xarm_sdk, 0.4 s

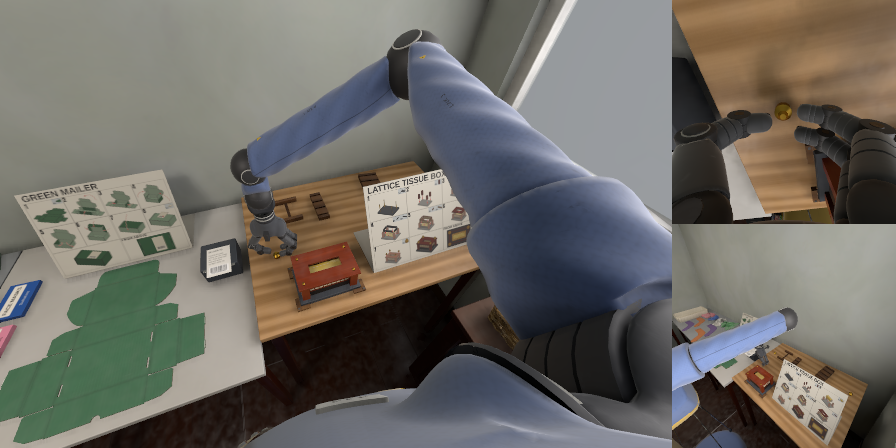R 692 -1 860, 0 0 -100, -25 -97 0, 27, tips 0 -26 158, 15 24 160, -15 24 160. Base. Head -19 48. Camera 132 -30 1587, 63 -22 -75, -33 -94 0
arm.set_servo_cartesian([692.2, -1.0, 859.6, 179.8, 0.2, -14.6])
arm.set_gripper_position(152)
arm.move_thumb(0.0, -25.6, 158.5)
arm.move_index(15.2, 24.4, 160.3)
arm.move_middle(-15.2, 24.0, 160.2)
base.move(0.0, 0.0, 0.0)
head.move(-19.3, 47.9)

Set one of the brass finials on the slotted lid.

arm.set_servo_cartesian([693.1, 2.4, 841.2, 179.9, 0.3, -14.1])
arm.move_thumb(0.0, -25.9, 158.8)
arm.move_index(15.2, 24.5, 160.6)
arm.move_middle(-15.2, 23.9, 160.3)
